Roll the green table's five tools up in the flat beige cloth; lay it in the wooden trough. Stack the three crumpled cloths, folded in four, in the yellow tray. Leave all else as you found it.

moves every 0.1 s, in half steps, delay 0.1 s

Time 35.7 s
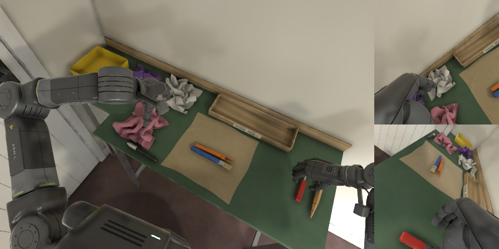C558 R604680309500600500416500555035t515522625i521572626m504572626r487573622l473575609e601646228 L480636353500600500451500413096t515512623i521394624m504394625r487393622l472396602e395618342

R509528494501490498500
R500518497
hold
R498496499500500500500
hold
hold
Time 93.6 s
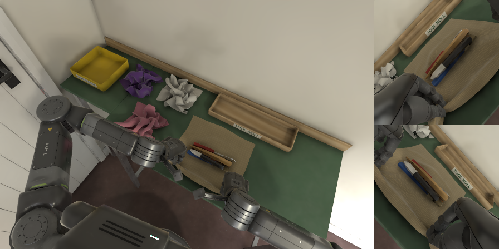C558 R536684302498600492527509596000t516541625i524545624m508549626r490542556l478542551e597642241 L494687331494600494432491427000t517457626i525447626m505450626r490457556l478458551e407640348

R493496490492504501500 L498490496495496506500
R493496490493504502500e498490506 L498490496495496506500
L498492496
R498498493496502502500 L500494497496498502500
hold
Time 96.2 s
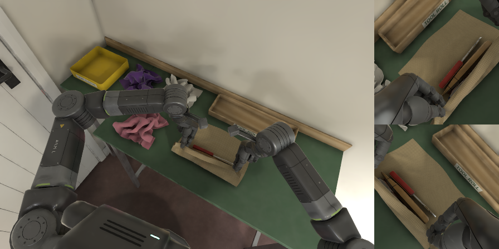C558 R548676324473584453518552584000t516541625i524545624m508549626r490542556l478542551e590638257 L502680346474585453437449441000t517457626i525447626m505450626r490457556l478458551e421638349

R515532527487500507500 L509516517487500507500
R513530523490500507500 L509516514488500506500
R508524516492500504500 L507512510491500506500
R506516509495500504500 L504508508495500504500
R503508502
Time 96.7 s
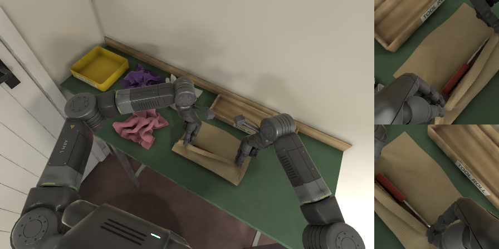C558 R551683330469577445515561578000t516541625i524545624m508549626r490542556l478542551e586642262 L504684350469577444441439448000t517457626i525446626m505450626r490457556l478458551e427640349

hold
hold
hold
hold
hold
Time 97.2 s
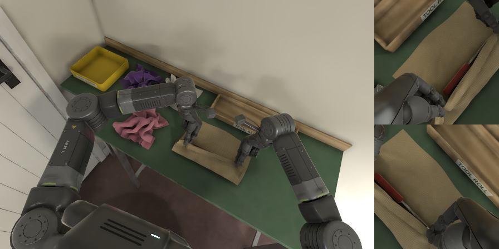C558 R551684330468577445514562577000t516541625i524545624m508549626r490542556l478542551e586642262 L504684350469577444441438448000t517457626i525446626m505450626r490457556l478458551e427640349

Lt500483494i497507497m501505496r500500501l500501501
Lt499501498i498496499m502493499r500502506l501502505
Lt499512499i499486500m502485499r500502505
Lt498518499i499487499m501484500r500502508l501501507
Lt498519499i499490499m500487500
R498498499 Lt499510499i500497499m500495500r500500504l500500504
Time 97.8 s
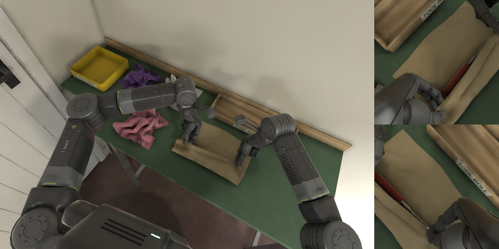C558 R551684330468577445514562578000t516541625i524545624m508549626r490542556l478542551e586642262 L504684350469577444441438448019t516468625i524434626m507435625r490460563l479461557e427640349

Lt500503500
Lm500501500
hold
hold
L503500502
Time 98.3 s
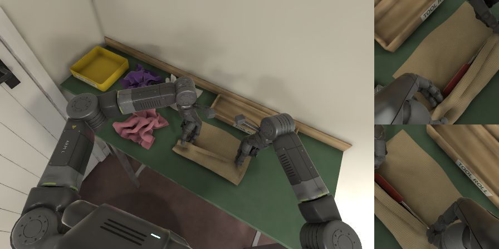C558 R551684330468577445514562578000t516541625i524545624m508549626r490542556l478542551e586642262 L504684350469577444441438448027t515474624i524432625m506432625r490460566l479461560e427640349

L507500508501500498500
L511504516504500498500
L513504520507500498500
L513506523508500496500
L513504523506500495500
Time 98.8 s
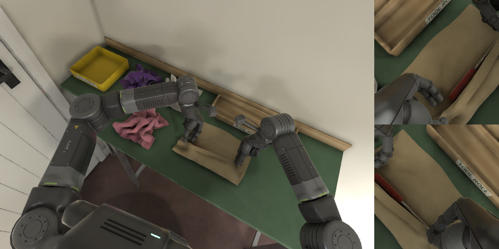C558 R551684330468577445514562577000t516541625i524545624m508549626r490542556l478542551e586642263 L507685354470579447440441446027t515474624i524432625m506433625r490460566l479461560e430640349

L513504523506500495500
L511504519508500496500
L509504514
L506502509504500498500
hold
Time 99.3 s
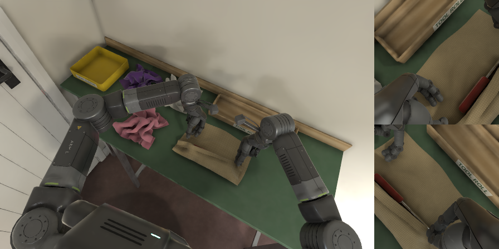C558 R551684330468577445514562578000t516541625i524545624m508549626r490542556l478542551e586642262 L510687359472583451438446443027t515474624i524432625m506433625r490460566l479461560e432641349

hold
hold
Rt501519492i497495497m497491494
Rt500506496i500504500m499502497r500499502l500500502
Rt500491499i500516502m499514499r500498505l501497505
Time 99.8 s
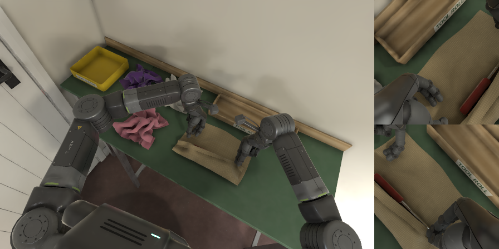C558 R551684330468577445514562578000t514541624i523545624m505549626r490542556l478542552e586642262 L510687360473583451438446443027t515474624i524432625m506433625r490460566l479461560e432641349

Rt501485500i501517501m501517500r500498509l501498505
Rt501484501i501517501m500516501l500499503
Rt500491501i500512500l500500502
Rm500503500r500500502l500500502
hold
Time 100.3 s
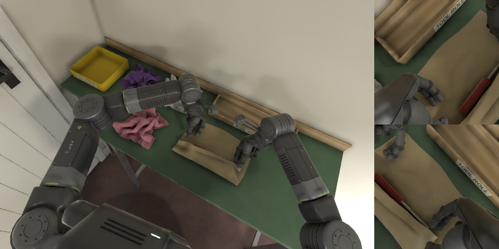C558 R551684330468577445514562577026t515526624i524567626m506568625r490540565l478539557e586642262 L510687360473583451438446443027t515474624i524432625m506433625r490460566l479461560e432641349

Rl500500502
hold
hold
Rl501500501
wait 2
R502500504501500498500
R506504509505500496500
R509508517509500494500
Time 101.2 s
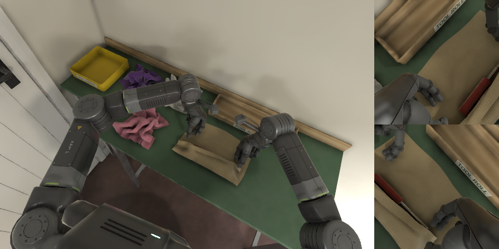C558 R552685331469578446515560578026t515526625i524568626m506568625r490540566l479539560e585642263 L510687360473583451438446443027t515474624i524432625m506433625r490460566l479461560e432641349

R513510523510500493500
R515508527510500493500
R515504524512500494500
R511502519509500494500
R507500510507500498500
